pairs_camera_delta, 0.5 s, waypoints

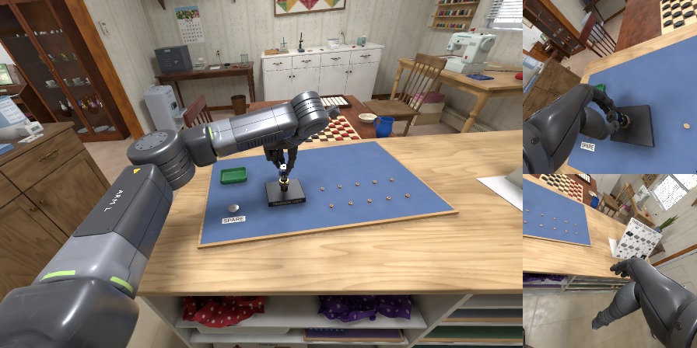R 424 87 146, 8 80 60, 51 -54 66, 96, tips 15 -12 123, 21 106 124, 4 106 125, -13 107 122, -28 104 102. L 69 -24 627, 8 79 60, 55 47 -69, 19, tips 15 -30 124, 24 -63 125, 6 -65 125, -10 -43 56, -22 -42 51. Base. Head 31 29. Camera 491, -8 -80 -60

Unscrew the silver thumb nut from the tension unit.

R: position x=-1 y=+0 z=+0 rotation rx=+0.1 ry=+0.1 rz=-0.1 | L: position x=-2 y=+0 z=+0 rotation rx=+4.2 ry=+45.4 rz=+34.4 grip=+9 thumb thumb_x=+0 thumb_y=+5 thumb_z=+0 index index_x=-1 index_y=-6 index_z=+0 middle middle_x=+0 middle_y=-5 middle_z=+0 ring ring_x=+0 ring_y=+0 ring_z=+0 little little_x=+0 little_y=+0 little_z=+0 | base forward=+0 left=+0 turn_left=+0.0
